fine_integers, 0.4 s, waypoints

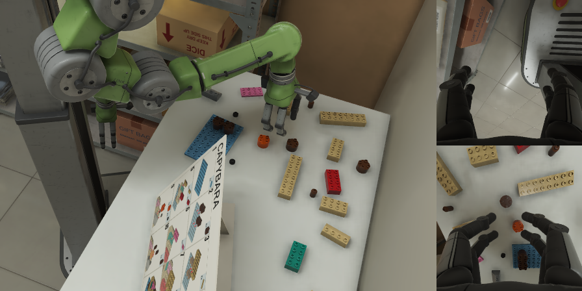R 445 -123 892, 14 -8 -99, -65 -76 -3, 43, tips 18 -30 146, 18 29 146, -18 29 146, -18 -29 146. L -25 261 485, -8 13 -99, 0 -99 -13, 126, tips 18 74 147, 18 -74 147, -18 -74 147, -18 74 147. Base. Camera 85 -872 1815, 16 59 -79, 98 -18 6
44508,-12271,89192,29152,-10774,2488,4297,1842,-2960,14636,1842,2937,14611,-1842,2935,14617,-1842,-2921,14613,-2508,26117,48479,-30128,2,1157,12610,1842,7401,14657,1842,-7407,14654,-1842,-7407,14654,-1842,7408,14653,0,0,0

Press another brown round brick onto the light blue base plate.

48983,-15436,88263,26324,-14531,3311,4215,1842,-2938,14668,1842,2917,14647,-1842,2912,14653,-1842,-2898,14649,-2492,26104,48485,-30133,4,1174,12610,1842,7402,14656,1842,-7409,14652,-1842,-7409,14652,-1842,7410,14652,18,16,2
